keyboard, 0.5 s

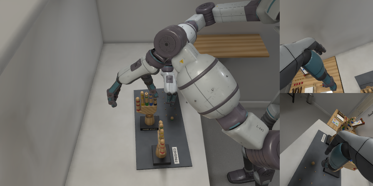R 113 1055 1022, -1 100 -1, -4 -1 -100, 11, tips 22 36 154, 23 80 155, 9 54 93. L -53 649 655, 0 100 0, 99 0 13, 119, tips 22 14 152, 30 -130 154, 6 -130 154. Base. Camera 1215, -4 69 72, 100 5 0

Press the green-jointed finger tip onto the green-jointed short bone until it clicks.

R> d8 f87 w3
